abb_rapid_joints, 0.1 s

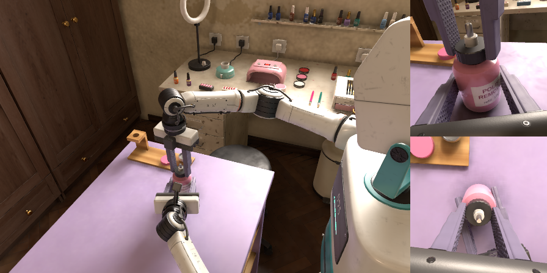R joints 91 26 -75 64 -96 104 138, 579 -198 899, -1 0 -100, -98 19 1, 42. L joints 51 1 -51 63 -95 42 -50, 581 -207 835, 23 -91 -34, -97 -25 0, 63. Torso joints 256. Base. Camera 274 448 1594, 25 -74 -62, -96 -28 -4
T_ROB_R: MoveAbsJ [90.6,26.1,-75.3,64.2,-95.7,103.8,138.4], vmax, fine, tool0;
T_ROB_R: g_MoveTo 42.1;
T_ROB_L: MoveAbsJ [51.0,0.6,-51.3,63.3,-94.9,41.9,-50.1], vmax, fine, tool0;
T_ROB_L: g_MoveTo 62.8;
Set_torso [255.9];
Set_base [0.0,0.0,0.0];

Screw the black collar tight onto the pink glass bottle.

T_ROB_R: MoveAbsJ [90.7,26.1,-75.3,64.0,-95.8,103.8,138.7], vmax, fine, tool0;
T_ROB_R: g_MoveTo 36.2;
T_ROB_L: MoveAbsJ [50.7,0.8,-51.6,64.0,-95.8,41.0,-49.1], vmax, fine, tool0;
T_ROB_L: g_MoveTo 58.0;
